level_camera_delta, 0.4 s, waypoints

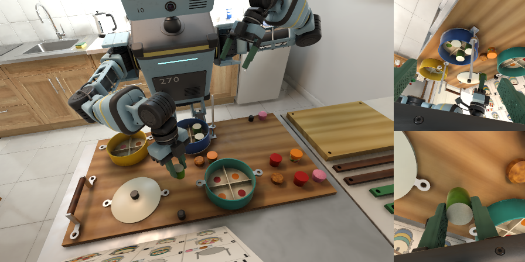R -91 458 352, 12 99 -11, 64 1 76, 32. L 116 260 678, -45 84 -29, 55 0 -84, 110. Base. Camera 1410, -5 66 75, 100 7 0

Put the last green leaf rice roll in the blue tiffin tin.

R495422625501497500499 L500500500
